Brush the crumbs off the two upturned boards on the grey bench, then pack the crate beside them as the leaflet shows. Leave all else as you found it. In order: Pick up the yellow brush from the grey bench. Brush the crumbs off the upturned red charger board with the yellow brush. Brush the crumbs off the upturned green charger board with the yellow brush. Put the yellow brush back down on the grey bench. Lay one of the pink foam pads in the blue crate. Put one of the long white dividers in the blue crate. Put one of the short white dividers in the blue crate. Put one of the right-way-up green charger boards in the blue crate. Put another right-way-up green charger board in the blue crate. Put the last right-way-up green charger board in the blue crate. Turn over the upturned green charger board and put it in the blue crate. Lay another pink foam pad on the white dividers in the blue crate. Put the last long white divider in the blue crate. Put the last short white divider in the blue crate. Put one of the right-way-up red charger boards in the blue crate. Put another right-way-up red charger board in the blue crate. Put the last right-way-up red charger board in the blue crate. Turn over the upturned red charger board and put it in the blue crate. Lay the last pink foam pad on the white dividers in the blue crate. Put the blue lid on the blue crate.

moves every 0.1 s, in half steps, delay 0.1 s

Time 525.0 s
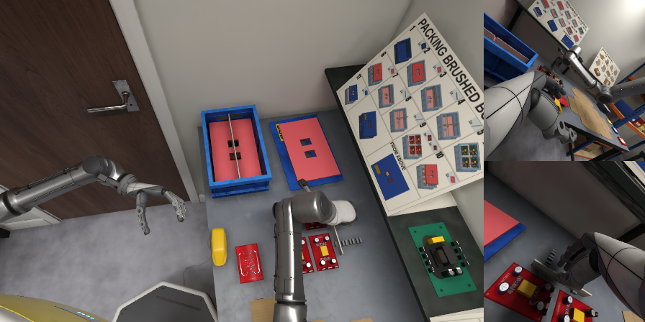C561 R571725326507600501598493516012t516536634i526565636m507565635r489543571e521688235 L442701314538521410408500462081t511498634i524400635m506401635r489400632e325679306

R497520501t500502500i500498500m500499500
R497516498t501505500i500494500m500495500
R497512498t501505500
R498506499t501505500i500494500m500495500
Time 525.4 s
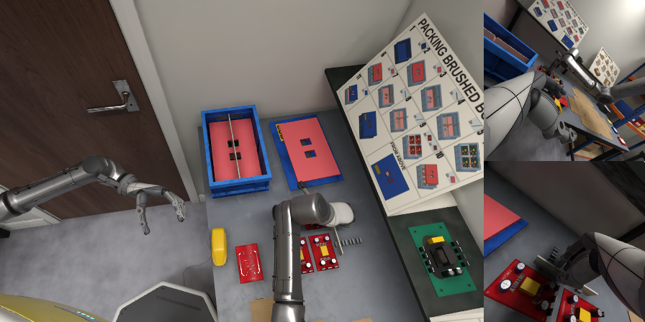C561 R571730326507600501598493516007t517539635i526561636m507562635r489543571e520688235 L442701314538521410408500462081t511498634i524400635m506401635r489400632e325679306

Rt501505500i500494500m500495500
Rt501505500i500499500m500495500
Rt500505498i499496498m500498499
Rt501512495i498493496m499496497r500500497
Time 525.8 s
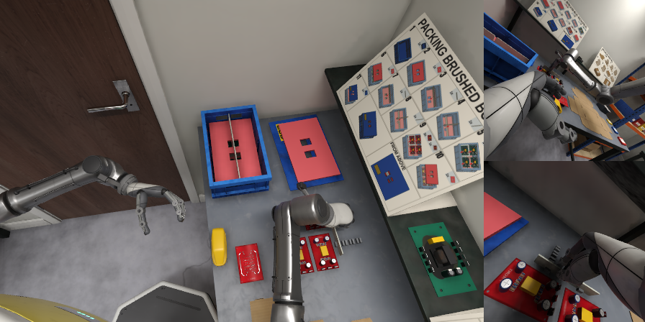C561 R571730326507600501598493516000t517542635i527559637m507558636r489543571e520688235 L442701314538521410408500462081t511498634i524400635m506401635r489400632e325679306

R498488499t502518492i498491495m499493495
R497472498t502517493r500500497
R498452499t502517494i497489496m499492497r500500497
R496440499500498500500t501516494m499492496r500500497
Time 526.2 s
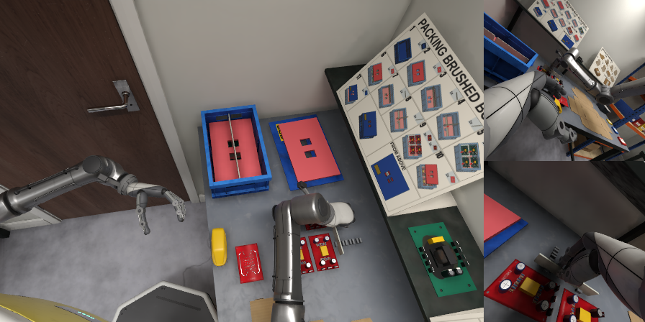C561 R571727326507600501598493516000t517544634i526558636m507558635r489543568e521688236 L442701314538520410408500462081t511498634i524400635m506401635r489400632e325679306

R483432511500488500500t501516494r500500497e520490506
R467432521500478500500t501517494m500492496r500501497e522488507
R451432530500470500500t501517494r500501497e518488509
R441434538500464500500t501517494m500493497r500501497e516488513
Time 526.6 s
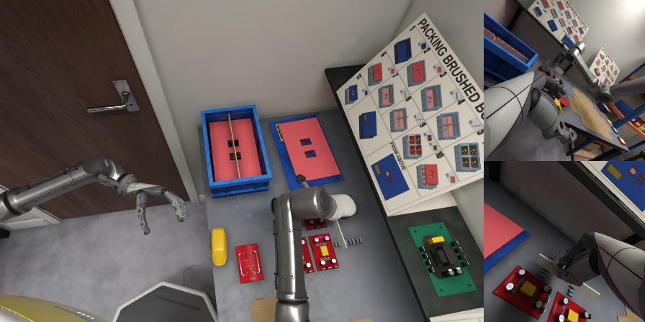C561 R567715328507600502597493524000t517543634i526557636m506557635r489544565e524687236 L442701314538520410408500462081t511498634i524400635m506401635r489400632e324679306

R437436540500460500500t501517494r500501497
R436436542503460499500t501517494
R432444544503460499500t501517493m499492496r500501499
R428458546502460501500t501517493r500502499
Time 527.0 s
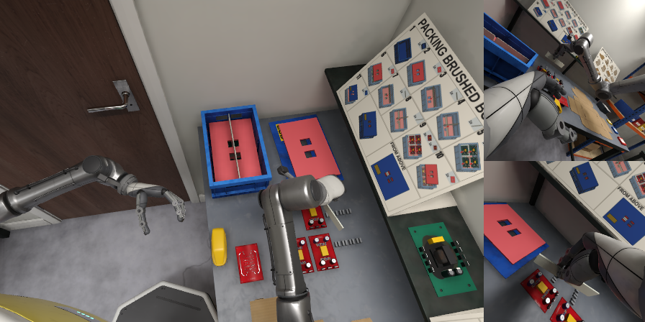C561 R555702337507600504587492549000t517543634i526557636m507558635r489545561e527684239 L442701314538520410408500462081t511498634i524400635m506401635r489400632e325679306

R423474550502460501500t501517493e508490532
R422486551502460501500t501517494
R419494552502460501500t501517494
R418498554502460501500t501517494
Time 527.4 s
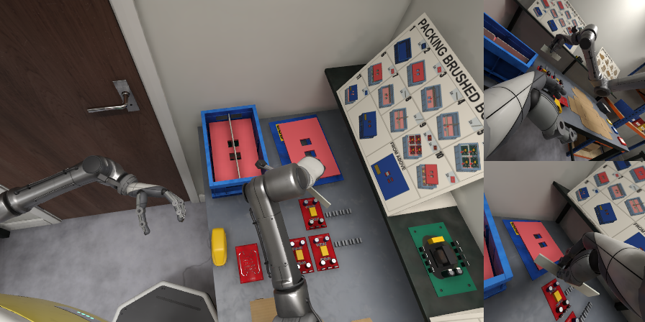C561 R537696349506600507566491574000t517543634i526557636m506558635r489547560e528682247 L442701314538520410408500462081t511498634i524400635m506401635r489400632e325679306

R418498554502460501500t501517493
R418500554502460501500t501517493
R418500554503460499500t501517493
R419500552503460499500t501517494e500486543
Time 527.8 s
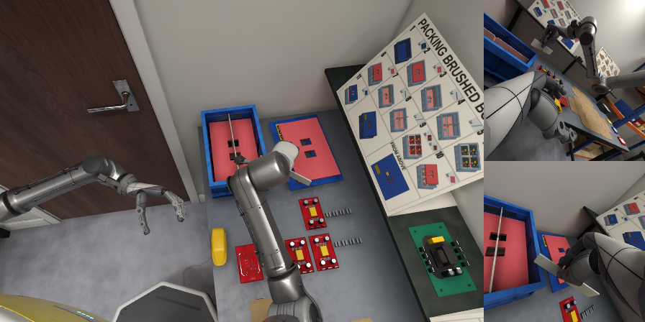C561 R523696359504600508546491588000t517544634i526557636m506558635r489547560e527681253 L442701314538520410408500462081t511498634i524400635m506401635r489400632e324679306

R421500553502460501500t501517494
R421498553503460502500t501517494
R418498554503460502500t501517494
R418498554502460501500t500517493
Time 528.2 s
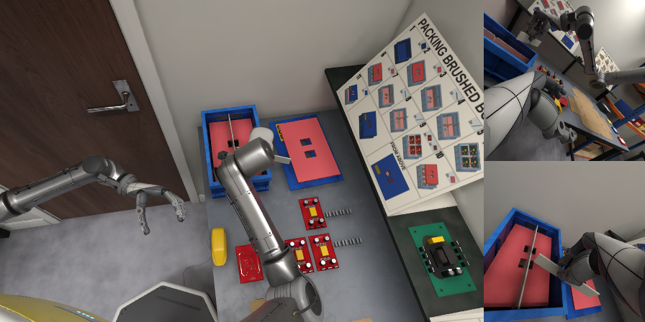C561 R504696373501599510515490598000t517543634i526557636m506558635r489547560e525678265 L442701314538520410408500462081t511498634i524400635m506401635r489400632e324679306

R421500553502462501500t500517493
R427502548502464501500t500517493
R445508535502472501500t500517494
R466512523503480502500t500517494
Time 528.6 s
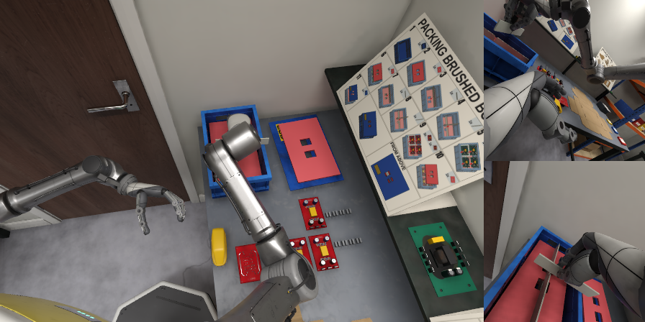C561 R488697383499599510488490599000t517543634i526557636m506558635r489547560e523674275 L441701314538520410408500462081t511498634i524400635m506401635r489400632e324679306

R481512511503488502500t500517494
Rt500517494
Rt500517493
Rt500517493
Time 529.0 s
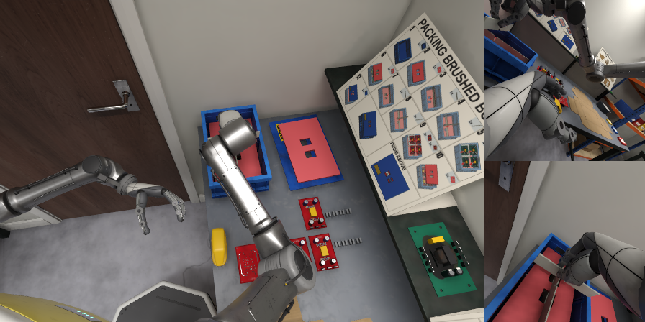C561 R485699386498599511481488598000t517543634i526557636m506558635r489547560e522674276 L442701314538520410408500462081t511498634i524400635m506401635r489400632e324679306

Rt500517493i497489495
Rt500517494
Rt500517494
Rt500517494m500493497
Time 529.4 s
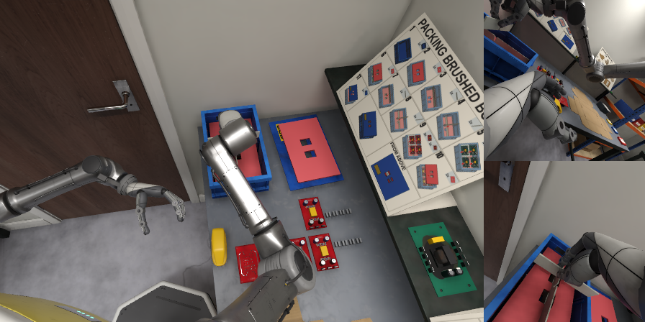C561 R485699386497599512481488598000t517543634i526557636m506558635r489547560e522674276 L441701314538520410408500462081t511498634i524400635m506401635r489400632e324679306

Rt500517494
Rt500517494
Rt500516494
Rt499516494
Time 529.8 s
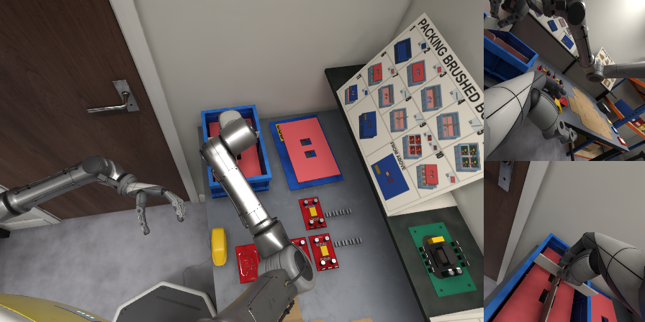C561 R485699386497599512482488598000t517543634i526557636m507558636r489547560e522674276 L442701314538520410408500462081t511498634i524400635m506401635r489400632e324679306

Rt499516494
Rt499516494
R499500497499500497500t499516494
R499502497496502495500t499516494
R499504497496504492500t499516494
R497504498496504492500t499516494m499492496
R498502496497502493500t499516494
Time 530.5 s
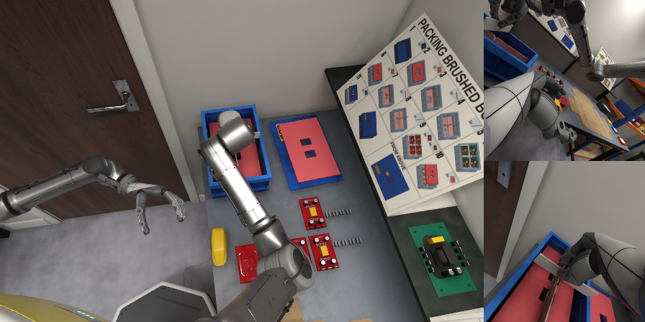C561 R485700386502600509483491598000t517543634i526557636m507558636r489547560e521673278 L442701314538520410408500462081t511498634i524400635m506401635r489400632e324679306

R499500497t499516494
Rt499516494
Rt499516494
Rt499516494
Rt499516494
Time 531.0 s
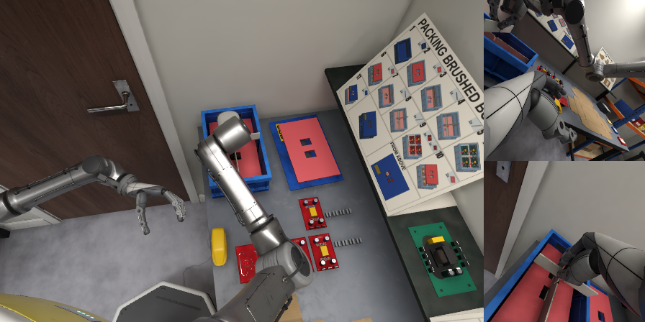C561 R485700386504600508483492598000t517543634i526557636m507558635r489547560e521673278 L442701314538520410408500462081t511498634i524400635m506401635r489400632e324679306

Rt499516494
Rt499516494
R498496499t499516494
R498500499t499516494i498490496
R498506499t499516494
R499514497t499516494
R499516497t499516494
R499516497t499516494
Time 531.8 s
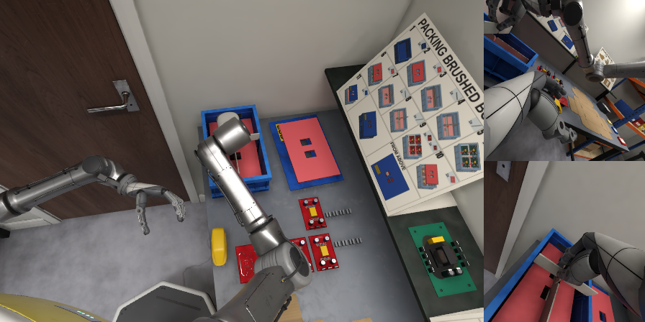C561 R485703386504600508483493598000t517543634i526557636m507558636r489547560e520674277 L441701314538520410408500462081t511498634i524400635m506401635r489400632e324679306

R499514497t499516494
R499510497t499516494
Rt499516494
Rt499516494
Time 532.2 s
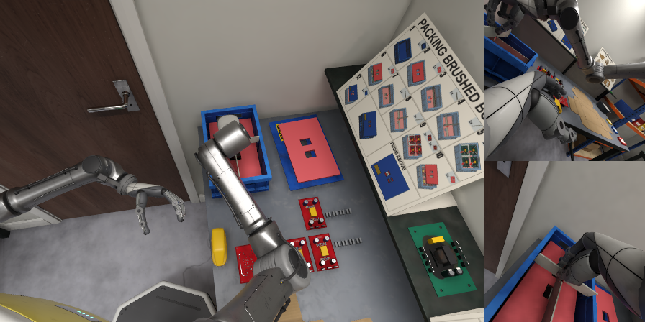C561 R485705386504600508483493598000t517543634i527557636m507558635r489547560e520675277 L441701314538520410408500462081t511498634i524400635m506401635r489400632e324679306

Rt499516494
Rt499516494
Rt499516494
Rt499516494
R501506498t499516494
R501520498t499516494
R499532497t499516494
R499534497t499516494
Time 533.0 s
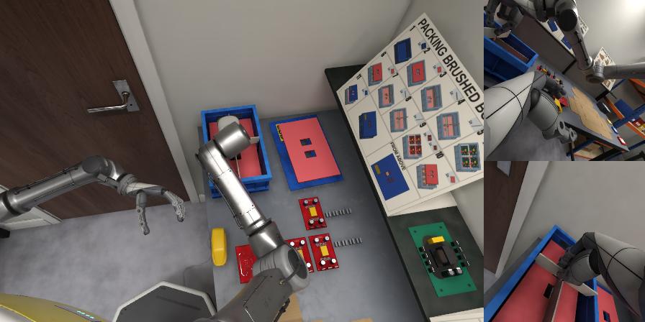C561 R485708386504600508483492598000t517543634i527557636m507558635r489547560e519676276 L441701314538520410408500462081t511498634i524400635m506401635r489400632e324679306

R499528497t499509497i498494498m499496498
R501518498500502500500t500501500i500499500m500499500
R499508497t500499500i500501500m500501500
R499502497
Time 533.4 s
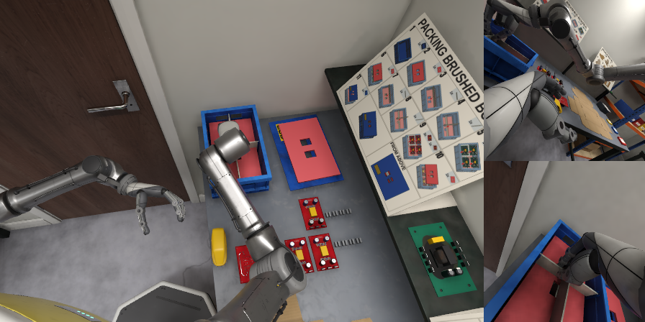C561 R485713386504600508484493598000t517543635i527558636m507558636r489547560e517677275 L441701314538520410408500462081t511498634i524400635m506401635r489400632e324679306

Rt500499499i500501499m500501499
Rm500501500
Rt499496500i500505500m500505500
Rt499494500i499507500m500506500r500498505
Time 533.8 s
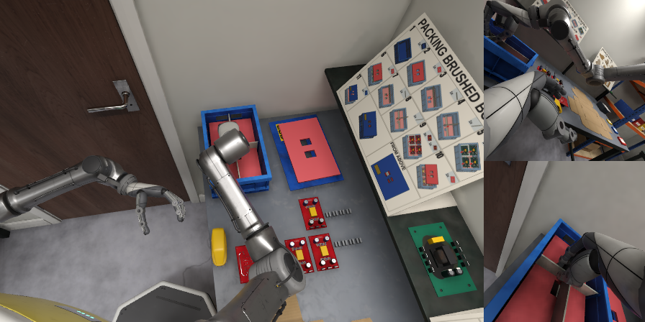C561 R485714386504600508484493598002t517541634i527559636m507560636r489547560e517677275 L441701314538520410408500462081t511498634i524400635m506401635r489400632e324679306

R501488498t499496500i499505500m500504500r500497507
R501474498r500497508
R499466497r500499506
R499466497i500499500r500499504
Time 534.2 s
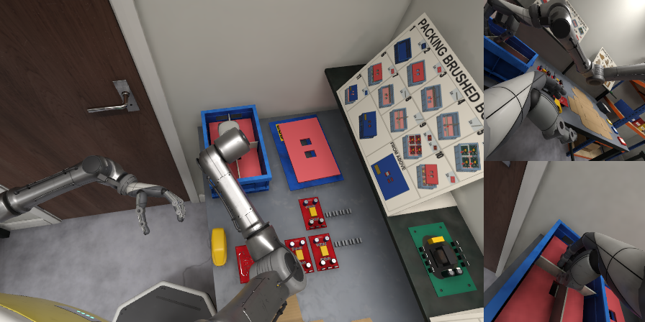C561 R485712386504600508484493598013t516536634i526565636m507565636r489544567e518677275 L441701314538520410408500462081t511498634i524400635m506401635r489400632e324679306

R501474498
hold
Rr500500501
hold
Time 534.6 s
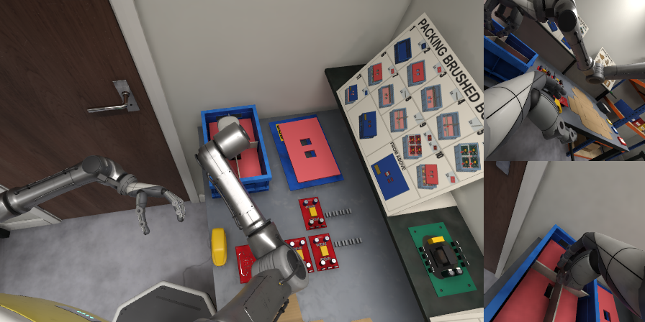C561 R485707386504600508484493598012t516536634i526564636m507565636r489543571e519676276 L441701314538520410408500462081t511498634i524400635m506401635r489400632e324679306

hold
Rt500498501i500503501m500499499
Rt498488502i499516503m499490490
Rt495471503i497532503m498480471
Rt494463500i495539499m499483455
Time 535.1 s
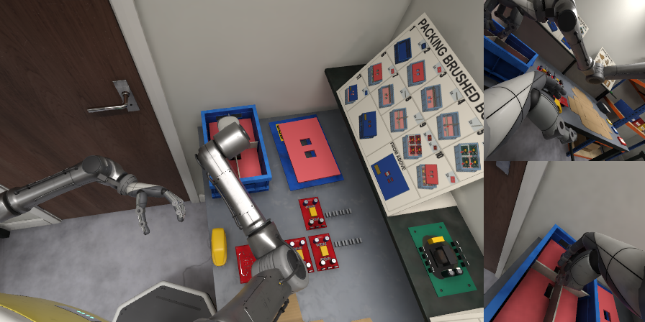C561 R485707386504600508484493598026t514525637i525580639m506554624r489543571e519676276 L442701314538520410408500462081t511498634i524400635m506401635r489400632e324679306

Rt495465496i492532495m500492461
Rm501502474
Ri496507497m501502489
hold
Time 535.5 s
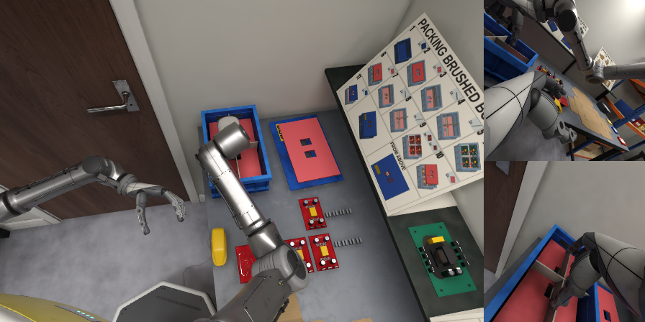C561 R485707386504600508484493598073t509491633i517612634m506547582r489543571e519676276 L441701314538520410408500462081t511498634i524400635m506401635r489400632e324679306

Rt500499500
Rt500501501i499499501
R501482496t501507501i499490502
R504458493t502511501i500487502
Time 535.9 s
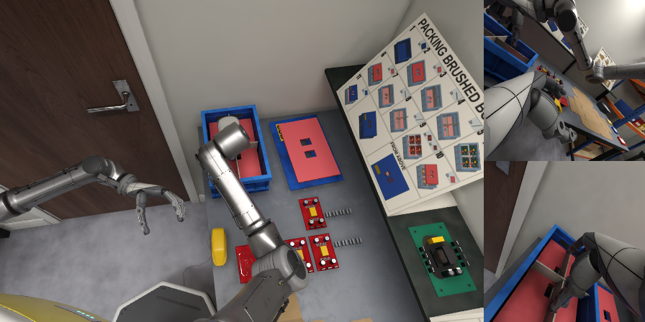C561 R485707386504600508484493598073t509490633i516612634m507547581r489543571e519676276 L441701314538520410408500462081t511498634i524400635m506401635r489400632e324679306

R528454480t502511501i500486501
R559472458499500497500t501507500i500490499e553484468
R583488440i500491500
R589496435498500499500t500501498i500490500
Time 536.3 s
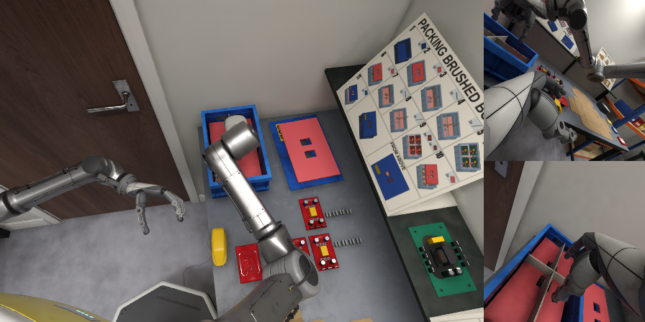C561 R495699378505600508484493598051t511502634i516593635m507547581r489543571e529673270 L441701314538520410408500462081t511498634i524400635m506401635r489400632e324679306

R588500436498500499500t501505500i500490500
R587500438498500496500t502508500i500489500
R587498438t502510500i500489500
R588498436498500496500t502510500i500495500
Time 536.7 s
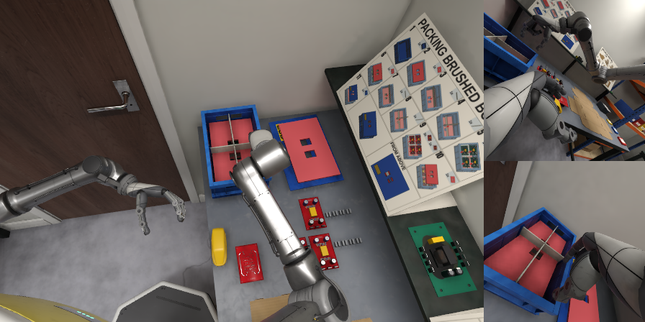C561 R511699367507599508484493598040t512508634i516582636m507547580r489543571e538671258 L442701314538520410408500461081t511498634i524400635m506401635r489400632e324679306

R588504436t502510500i500496500
R587510438t502510500
R583522440498500499500t502508500
R578538444498500496500t500499500i500496499
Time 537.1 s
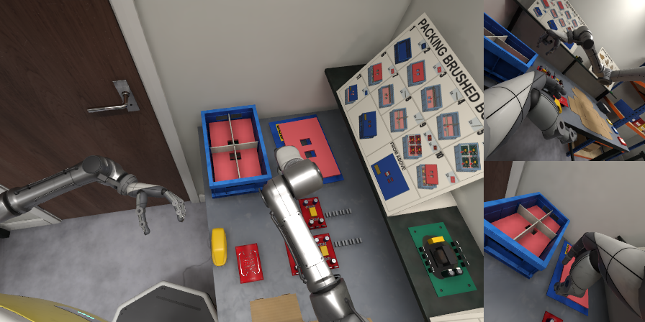C561 R532702352508599507484495598024t514521634i517577636m507547580r489543571e549664238 L442701314538521410408500461081t511498634i524400635m506401635r489400632e324679306

R573554448t500504499i501491498m500500498r500500498
R567564451498500496500t500501500i499500500m500501500r500501500
R564568451t500504500r500500501
R563568453499500497500t500503500i499500500m500500501r500500501
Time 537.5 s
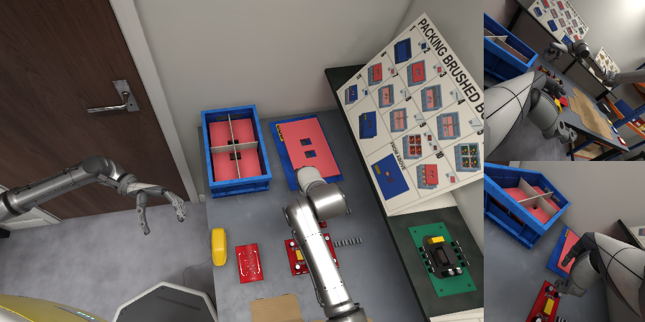C561 R545713343510599505483496598021t514523634i517573635m507547579r489544571e551662229 L442701314538521410408500461081t511498634i524400635m506401635r489400632e324679306

R554558459501500496500t500502500i500502500
R540544469i500501500
R522526481
R509512489
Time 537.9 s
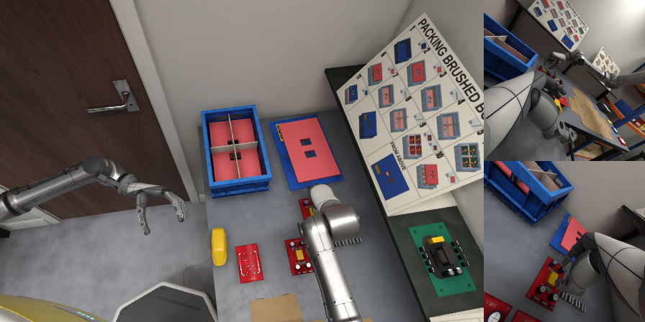C561 R556725335512599506483497598020t514525634i516576635m507547580r489543571e552662222 L442701314538521410408500461081t511498634i524400635m506401635r489400632e325679306

hold
R498498499
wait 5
R496496499
hold
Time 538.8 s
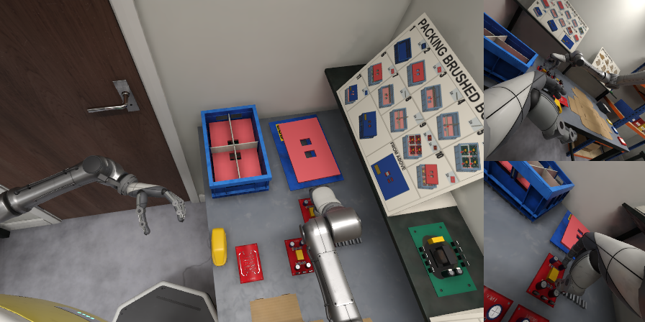C561 R557726335512599505483497598020t514525634i516576635m507547580r489543571e552662221 L442701314538521410408500462081t511498634i524400635m506401635r489400632e325679306

hold
R498500499
R497512501
R496524499
R497530498
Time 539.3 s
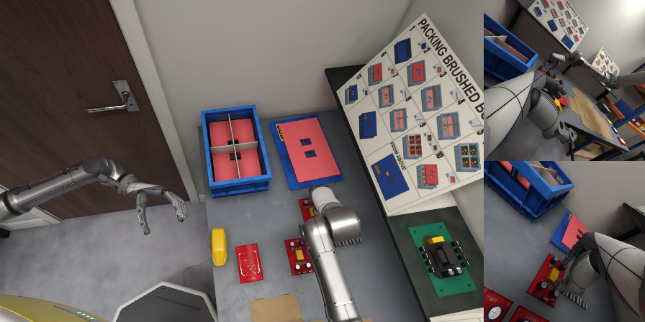C561 R557728335512599506483497598020t514525634i516576635m507547580r489543571e551663222 L442701314538521410408500462081t511498634i524400635m506401635r489400632e325679306

R497528498i500498500
R498522499t501504500i500495500
R498514499
Ri500495500
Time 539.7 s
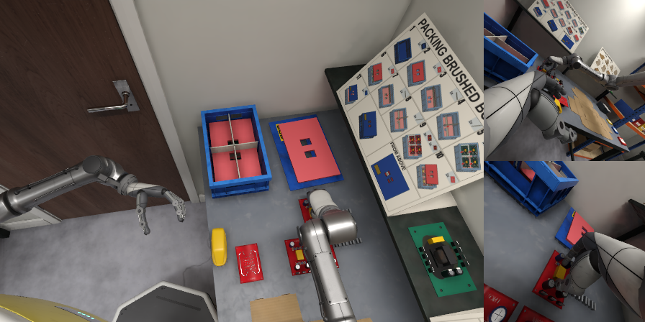C561 R557733335512599505483497598017t515527634i516573636m507547580r489543571e549665222 L442701314538521410408500462081t511498634i524400635m506401635r489400632e325679306

R497500498t500498500i500495500
Rt500499500i500499500
Rt500506499i501493498m500500499r500500499
R498496499t501513497i502487496m500500497r500500497
R498486499t501512498i502488497m500500496
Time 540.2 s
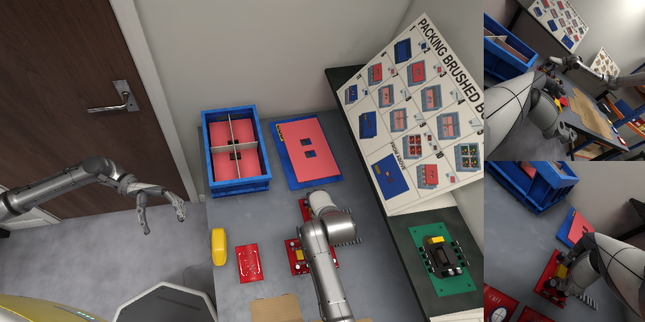C561 R557734335512599506483497599016t515527634i516571636m507547580r489543571e549665222 L442701314538521410408500462081t511498634i524400635m506401635r489400632e325679306

R498470499t500507499i501494498r500500497
R498452499t500507499m500500497r500500497
R492440504t500507498m500500497r500500497
R475436527t500507499m500500497r500500497
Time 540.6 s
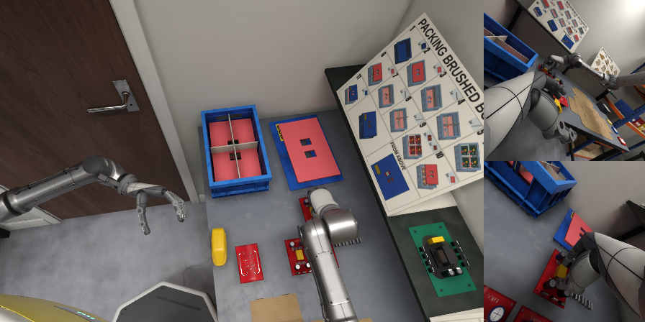C561 R557727335512599506483496599015t515528634i517570635m507547575r489544567e551662221 L442701314538521410408500462081t511498634i524400635m506401635r489400632e325679306

R455434549t500507499m500500497r500501497
R441434566t501508498i501493498m500500497r500501497
R436436570t500507499m500500497
R436436570i500494499m500501497r500501498
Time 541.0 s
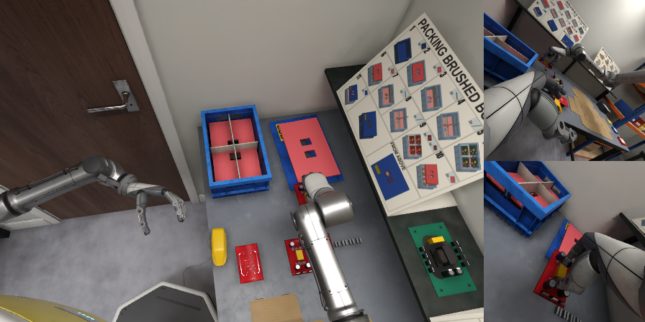C561 R548714346512599506483497599014t515528634i517570635m507547571r489544563e551663233 L442701314538520410408500462081t511498634i524400635m506401635r489400632e325679306

R434436569t500506499
R432442573r500501499
R432452577t500507498r500501499
R427466581
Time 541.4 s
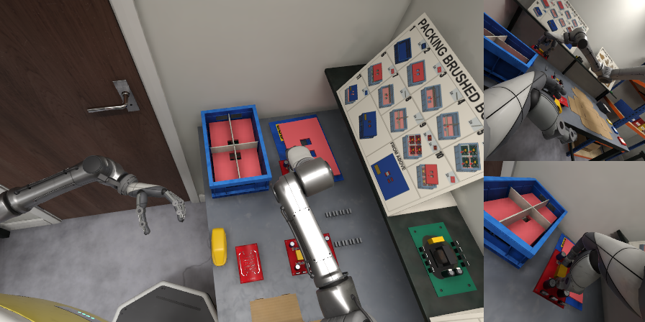C561 R534702361512599505483497599015t515528634i516570635m507548569r489545561e547664251 L442701314538521410408500462081t511498634i524400635m506401635r489400632e325679306

R424480584
R424492584t500508498i501491498
R424496584t501510498i502489497m500501499
R424498581t501512497i502488496
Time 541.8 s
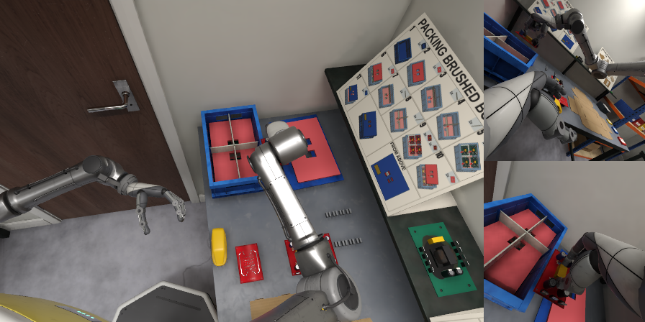C561 R521699377512599505483497599015t515528634i516570635m507548569r489546561e540665266 L442701314538520410408500462081t511498634i524400635m506401635r489400632e324679306

R424498581t501513497i502486496
R427498581t501515496i502485496
R433500575t501516496
R448506556t501516496
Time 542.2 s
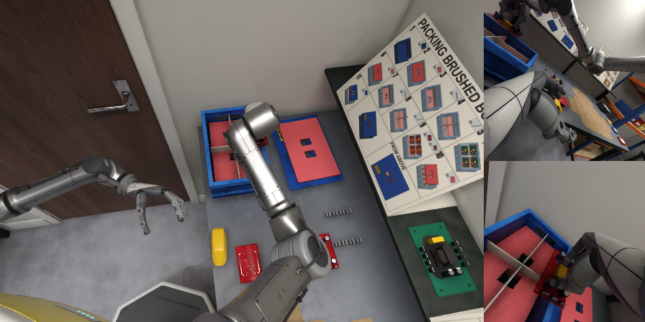C561 R506699395512599505483497599015t515528634i516569635m507549568r489546561e527664284 L442701314538520410408500462081t511498634i524400635m506401635r489400632e324679306

R466510537t501516496i503485495
R483510518t501516496
R495504504t501516496
R499500497t501513496i501488496r500501499
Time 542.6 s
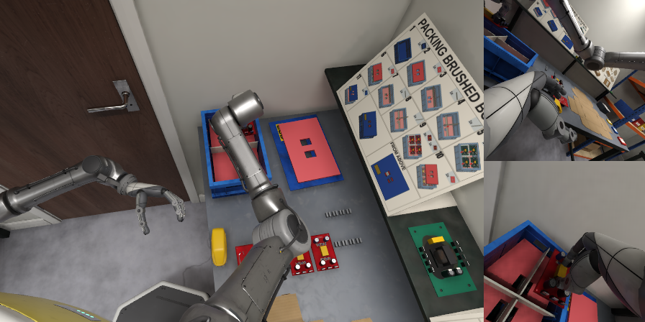C561 R497701405512599505483497599014t515528634i517569635m507549568r489546561e518662293 L441701314538520410408500462081t511498634i524400635m506401635r489400632e324679306

Rt500508498i500493498
Rt500506499i500494499
Rt500506499r500500501
Rt500506499
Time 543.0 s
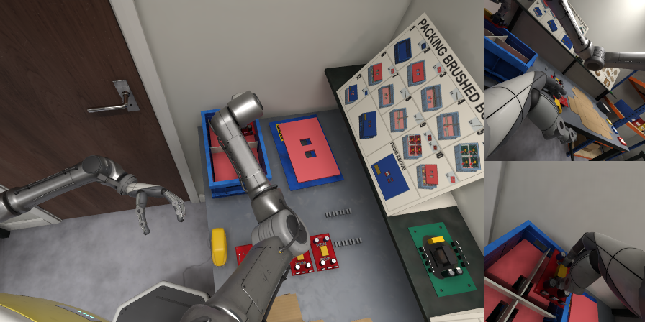C561 R497702405512599505483497598015t515528634i516570635m507549568r489547560e518662293 L441701314538520410408500462081t511498634i524400635m506401635r489400632e324679306

Rt500507499m500500501r500499501
R502498497
hold
R502498497
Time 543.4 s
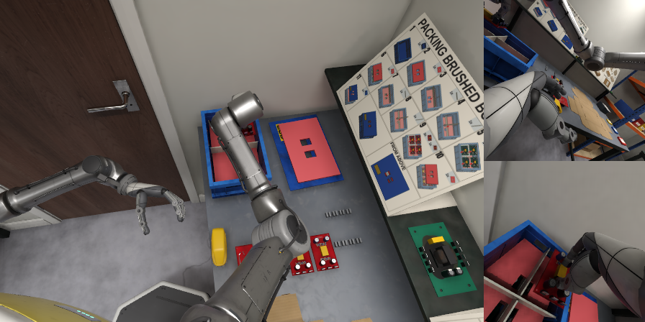C561 R498702405512599505483497598015t515528634i516570636m507549569r489546561e519662293 L441701314538520410408500462081t511498634i524400635m506401635r489400632e324679306

hold
hold
hold
R499510497499502502500
R501526498498504503500
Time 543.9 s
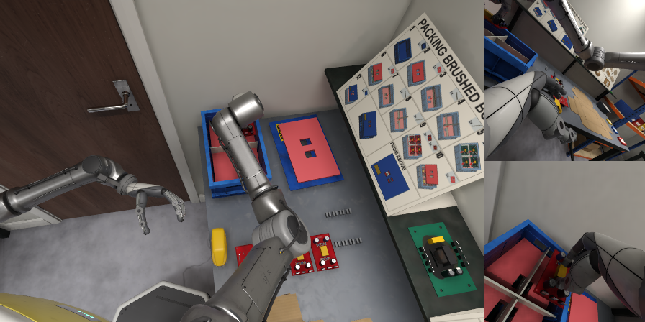C561 R498702405512599505484497599015t515528634i516570636m507549569r489546561e518663293 L442701314538520410408500462081t511498634i524400635m506401635r489400632e324679306

R501548498499504502500
R498560499
R497554498t500508498i501492498
R499538497t500506498i501494498
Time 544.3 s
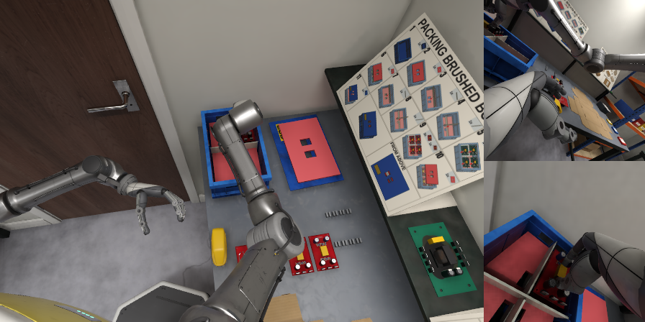C561 R498714405511599504485498599015t515528634i516570636m507549569r489546561e515666292 L442701314538520410408500462081t511498634i524400635m506401635r489400632e324679306

R501522496t500502500i500498500
R499510497t500499500i500501500
R499502497
Rt500499500i500501500
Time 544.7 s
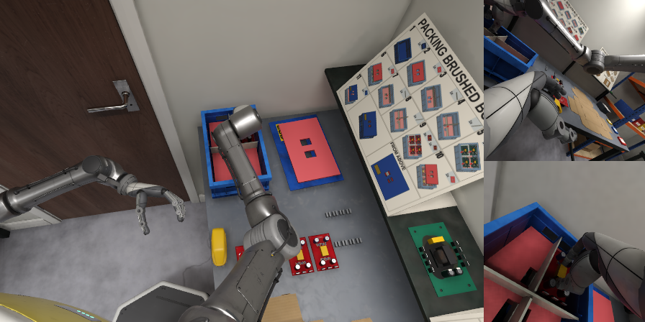C561 R498717405511599504485497599017t515527634i516571636m507549569r489546561e514667292 L441701314538520410408500462081t511498634i524400635m506401635r489400632e324679306

Rt500499500i500501500
Rt500498500i500502500
R499494497
R499470497t500498500i500504500
R501444496t500499500i500504500m500499502r500499502
